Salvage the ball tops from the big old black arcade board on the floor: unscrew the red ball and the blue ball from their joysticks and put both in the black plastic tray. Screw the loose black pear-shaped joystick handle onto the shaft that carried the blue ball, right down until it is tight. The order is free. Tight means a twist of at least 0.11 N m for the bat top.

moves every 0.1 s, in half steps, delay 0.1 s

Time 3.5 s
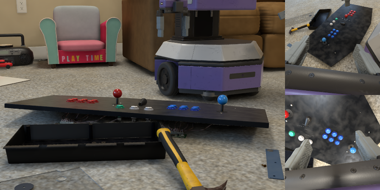C513 R525527600500600500590500543094e524395635 L635505616412532466476533591094e699427691

hold
R500506500 L500506500
R500520500e499518498 L500520500e500520500
R500538500e499538498 L500538500e500538500
R500552500e500552500 L500552500e500552500
R500556500e501554497 L500556500e500554500
R500550500e501550502 L500550500e500550500
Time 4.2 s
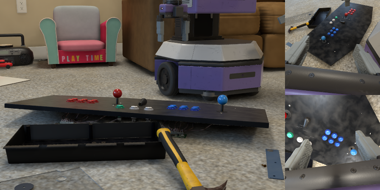C513 R525531600500600500590500543094e524400634 L635509616412532466476533591094e699432691

R500536500e499540507 L500536500e499538503
hold
hold
hold
hold
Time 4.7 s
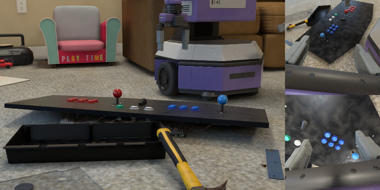C513 R525539600500600500590500543094e524408635 L635517616412532466476533591094e699439692

hold
hold
R520514482498528501495
R542528464496556500487
R566544442494590501500
R580554430493608499492
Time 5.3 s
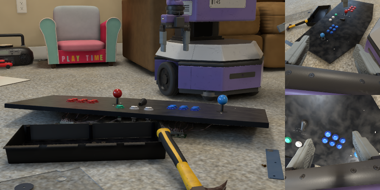C513 R528541598500600499595501530081e527409632 L635517616412532466476533591094e699439691

R590558422489620497500
R592562421488624495493
R594562421487624493500
R594562421489624492496
R594564418488622490500
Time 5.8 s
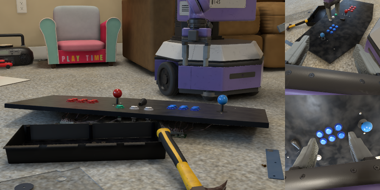C513 R546553582498600494585499447066e550421619 L635517616412532466476533591094e699439692

R592564417488618490500
R581558427488598490500
R564548441491576491500e555570493
R539528463493546495500e523540492
Re505518493
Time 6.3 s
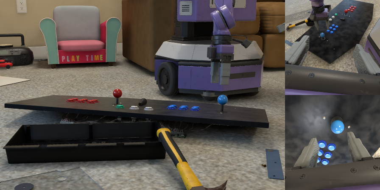C513 R564566566496599489521490403062e572440616 L635517616412532466476533591094e699439692

hold
hold
hold
R496518497499500498496
R494538494500500500494
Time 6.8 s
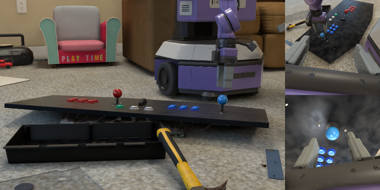C513 R567568564496599487511488401062e572442616 L635517616412532466476533591094e699439691

R492556493
R494560492
R494554494
R497544495
R498526496
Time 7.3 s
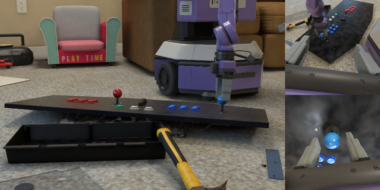C513 R565579563496599488511488401056e571451610 L635517616412532466476533591094e699439692

hold
hold
R500500500497500499460
R500500500499500498460
R500500500500500500460
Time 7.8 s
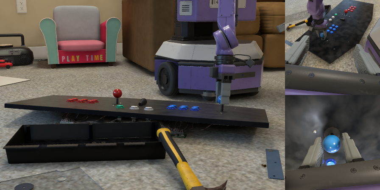C513 R565582562496599487511487401033e571453609 L635517616412532466476533591094e699439691

R500500500500500500490
R501500502500500500490
R500500500500500500490
hold
hold
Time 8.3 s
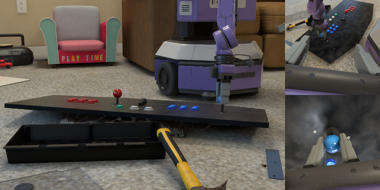C513 R565582562496599487511487401032e570453609 L635517616412532466476533591094e699439691

hold
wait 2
R500498500501450506500
R500498500505402513500
R500498500505362518500
R500498500506354520500
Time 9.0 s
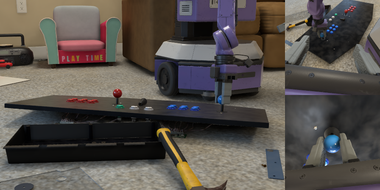C513 R565582562496599487544490411032e569453608 L635517616412532466476533591094e699439691

R500498500506354520500
R498498501506356520500
R498498501506356520500
R498498501506356520500
R498498501507354521500
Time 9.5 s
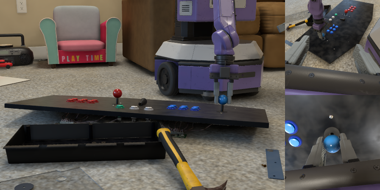C513 R566582562497599486600502499032e562451604 L635517616412532466476533591094e699439692

R498498501505354522500
R497498499505354522500
R496496500504356520500
R496496500505356522500
R496496497504354520500
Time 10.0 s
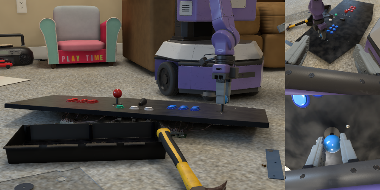C513 R566582562497599487546512588033e555450601 L635517616412532466476533591094e699439691

R496496497504354520500
R498496496504354520500
R498496496503356519500
R498496496503354519500
R501496497503354519500
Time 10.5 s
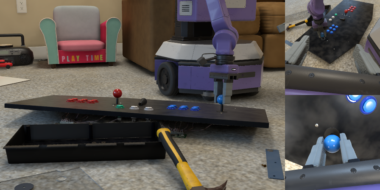C513 R565582563496599488441508580032e546451598 L635517616412532466476533591094e699439691

R501496497503354519500
R502496499503354519500
R502496499505356518500
R502496499505356518500
R500496500507354517500
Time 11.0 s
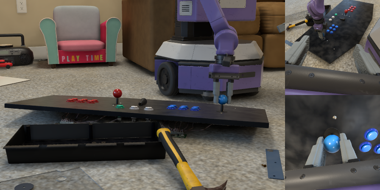C513 R565581562495599487402493484032e535454595 L635517616412532466476533591094e699439691

R500496500507354517500
R500494500507362517500
R500494500504402512500
hold
R500496500501486502500
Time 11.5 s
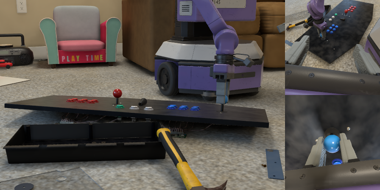C513 R565581562497599487457487411032e526458594 L635517616412532466476533591094e699439692

hold
hold
hold
hold
R501496502500500500514
hold
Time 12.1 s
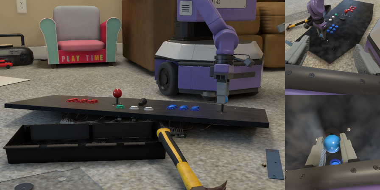C513 R565581562496599487460487409032e525459594 L635517616412532466476533591094e699439691

R499498503
hold
R498500501499512498500
R500500500499554494500e509498500
R500500500496600488500
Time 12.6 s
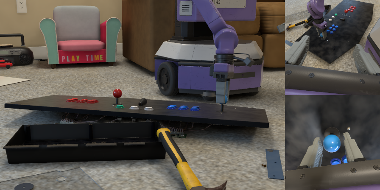C513 R565581562497599487456487411046e525458594 L635517616412532466476533591094e699439691

R500500500495632482500
R500500500494644480500
R500500500494646480500
R500500500495646482500
R499500498495646482500
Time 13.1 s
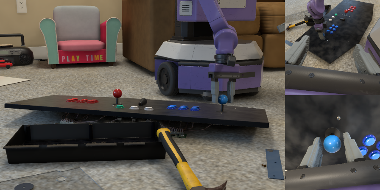C513 R565581562497599487401495488046e533454595 L635517616412532466476533591094e699439691

R499500498494646480500
R500500500494646480500
R500500500494646480500
R500498500495644482500
R500500500495644482500
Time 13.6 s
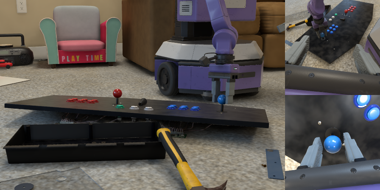C513 R565581562497599487444509583046e545451598 L635517616412532466476533591094e699439691

R500500500495644482500
R500500500495646482500
R500500500495646482500
R500500500494646480500
R500500500494644480500
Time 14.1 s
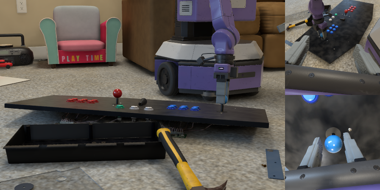C513 R565581562496599487549513586046e555450601 L635517616412532466476533591094e699439691

R500500500494644480500
R500500500494644480500
R501500502494646480500
R500500500494646480500
R500500500494646480500
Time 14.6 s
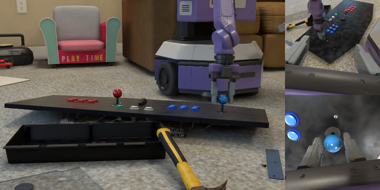C513 R565581562496599487600503495046e561450604 L635517616412532466476533591094e699439691

R500500500494644480500
R501502502494644480500
R500502500494644480500
R500502500495634482460
R502500499498592488460
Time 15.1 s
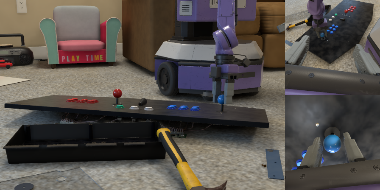C513 R565581562496599487541489409046e569452608 L635517616412532466476533591094e699439691

R500498500499546494464
hold
R500498500500490500500
R500498500501446506500
R500498500505400513500
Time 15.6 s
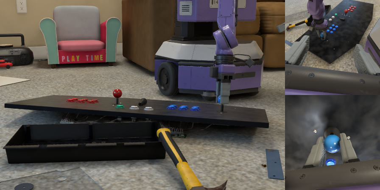C513 R565581562496599487515488402033e571453609 L635517616412532466476533591094e699439691

R500498500505366518500
R500498500506356520500
R500498500506354520500
R500498500506354520500
R500498500506354520500
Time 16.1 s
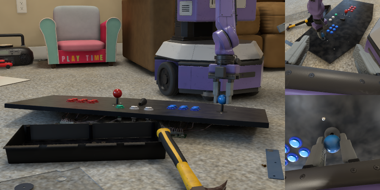C513 R565581562496599487591498459033e565451606 L635517616412532466476533591094e699439692

R498498501506354520500
R498496501506356520500
R498496501506356520500
R498496501505356522500
R497496499504354520500
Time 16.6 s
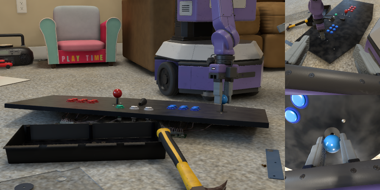C513 R566581562497599487578510562033e558450603 L635517616412532466476533591094e699439691

R497496499504354520500
R497496499506354520500
R499496498504354520500
R499496498504356520500
R499496498503356519500
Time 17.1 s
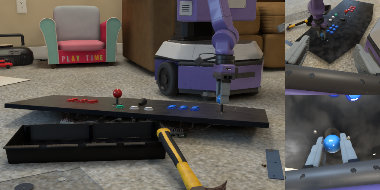C513 R565581562496599488478511597033e550450600 L635517616412532466476533591094e699439691

R500496500505356518500
R500496500505354518500
R500496500506354520500e436514487
R500496500506354520500
R500494500506354520500
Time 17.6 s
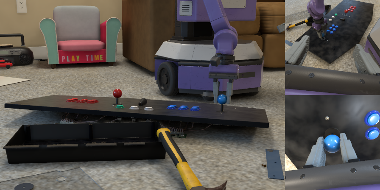C513 R565581562496599487403499525033e540452597 L635517616412532466476533591094e699439691

R500494500505354518500
R500494500505354518500
R500494500506356520500
R500496500505366518500e455522497
R500494500504408512500
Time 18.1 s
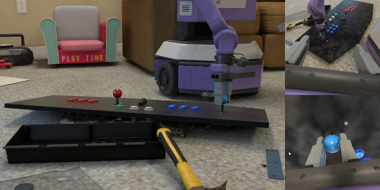C513 R565581562496599487434488426033e528457595 L635517616412532466476533591094e699439692

R500494500501454506500
R500494500
hold
R500496500500500500500
hold
